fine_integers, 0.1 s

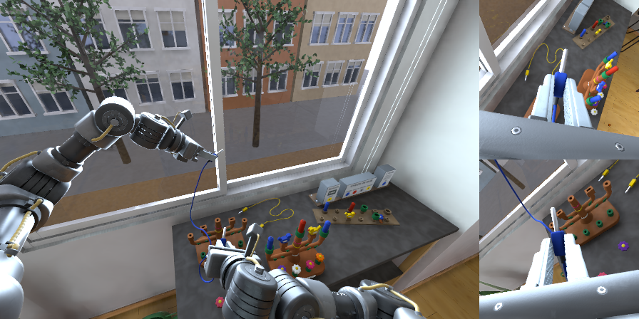R 406 130 367, 67 45 -58, 29 -89 -36, 15. L 632 240 486, 55 -54 -64, -64 -76 9, 14. Base. Camera 136 21 842, 80 19 -57, 24 -97 0
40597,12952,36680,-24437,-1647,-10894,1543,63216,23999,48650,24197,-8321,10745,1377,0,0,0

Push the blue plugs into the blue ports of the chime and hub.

44065,9094,39409,-24712,-1665,-12022,12,62357,23641,48909,24403,-7557,10853,11,-6,0,2
